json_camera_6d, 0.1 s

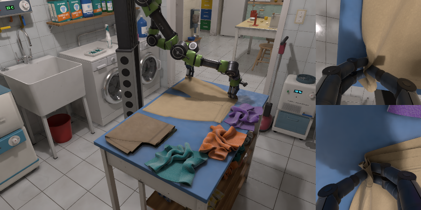R 516 -59 1564, 5 86 51, -71 39 -59, 1, tips 0 -9 141, 12 10 144, -12 10 144. L 255 -222 1845, 4 88 48, -50 44 -75, 0, tips 0 4 140, 12 -8 144, -12 -8 144. Base. Camera 1638, -3 -86 -51
{"right": {"position": [0.516, -0.059, 1.564], "rotation": [0.703, 0.332, -0.629, -0.709, 0.389, -0.588], "gripper": 0.001, "thumb": [0.000, -0.009, 0.141], "index": [0.012, 0.010, 0.144], "middle": [-0.012, 0.010, 0.144]}, "left": {"position": [0.255, -0.222, 1.845], "rotation": [0.866, 0.206, -0.455, -0.497, 0.436, -0.750], "gripper": 0.000, "thumb": [0.000, 0.004, 0.140], "index": [0.012, -0.008, 0.144], "middle": [-0.012, -0.008, 0.144]}, "base": [0.000, 0.000, 0.000]}

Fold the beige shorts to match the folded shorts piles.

{"right": {"position": [0.511, -0.067, 1.551], "rotation": [0.702, 0.316, -0.638, -0.707, 0.414, -0.573], "gripper": 0.000, "thumb": [0.000, 0.013, 0.128], "index": [0.012, -0.008, 0.136], "middle": [-0.012, -0.009, 0.135]}, "left": {"position": [0.244, -0.237, 1.819], "rotation": [0.864, 0.159, -0.478, -0.500, 0.389, -0.774], "gripper": 0.000, "thumb": [0.000, -0.015, 0.128], "index": [0.012, 0.012, 0.134], "middle": [-0.012, 0.011, 0.134]}, "base": [0.000, 0.000, 0.000]}
